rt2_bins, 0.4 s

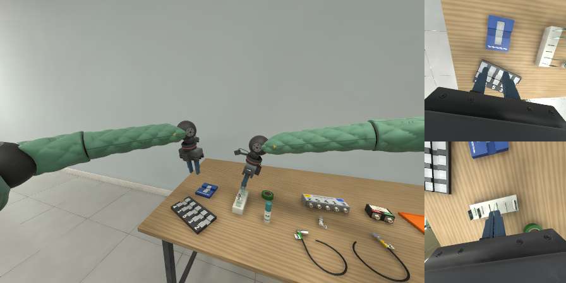R 700 -345 115, 17 20 -97, 77 -64 0, 0. L 787 -117 172, 6 -15 -99, -73 -68 6, 31. Camera 152 -29 495, 93 -26 -26, -27 -96 0

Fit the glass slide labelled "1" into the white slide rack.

0 127 128 127 128 128 128 255 128 128 128 128 128 128 183
